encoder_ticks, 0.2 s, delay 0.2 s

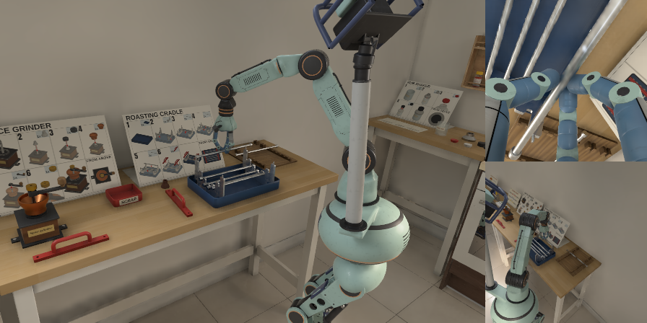R joints -15 21 90 -2 62 37, 493 131 1055, -1 -1 -100, 94 -35 0, 6, tips 0 -15 147, 7 6 145, -6 6 145. Torso joints 281. Base. Camera -305 1291 1604, 48 -79 -39, -84 -54 6
1876,2291,3067,2020,2756,2465,6,0,-15,147,7,6,145,-6,6,145,281,0,0,2048

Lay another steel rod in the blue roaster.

1885,2293,3106,2043,2701,2440,0,0,-6,143,1,1,141,-1,1,141,281,0,0,2048
